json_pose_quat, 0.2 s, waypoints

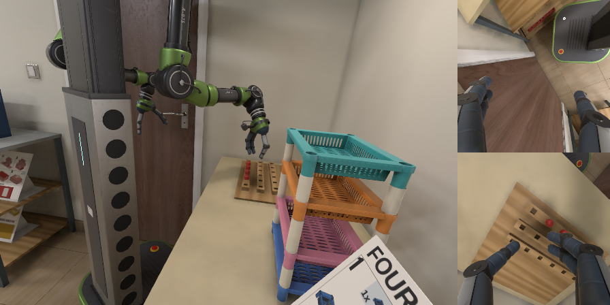R 350 -355 169, 1 -1 -100, 29 96 -1, 44, tips 0 -31 146, 12 30 146, -12 30 146. L 207 208 192, 29 -3 -96, -95 9 -29, 126, tips 0 75 145, 12 -74 147, -12 -74 147. Base. Camera -393 -795 437, 75 59 -31, 64 -76 8
{"right": {"position": [0.350, -0.355, 0.169], "rotation": [0.003, 0.147, 0.989, -0.005], "gripper": 0.044, "thumb": [0.000, -0.031, 0.146], "index": [0.012, 0.030, 0.146], "middle": [-0.012, 0.030, 0.146]}, "left": {"position": [0.207, 0.208, 0.192], "rotation": [0.099, -0.664, 0.733, -0.110], "gripper": 0.126, "thumb": [0.000, 0.075, 0.145], "index": [0.012, -0.074, 0.147], "middle": [-0.012, -0.074, 0.147]}, "base": [0.000, 0.000, 0.000]}

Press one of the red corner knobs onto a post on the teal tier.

{"right": {"position": [0.365, -0.321, 0.117], "rotation": [-0.001, 0.112, 0.994, -0.001], "gripper": 0.043, "middle": [-0.012, 0.029, 0.147]}}
